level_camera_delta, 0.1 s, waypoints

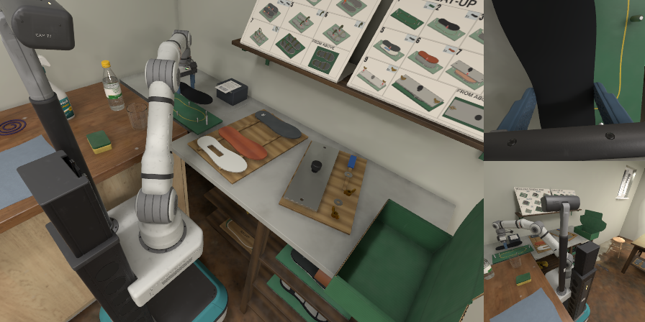R -216 629 1164, 1 100 0, -73 0 -69, 70. Base. Camera 711, 6 68 73, 100 -8 0

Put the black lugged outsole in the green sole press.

R481516466500501500493 B500500500
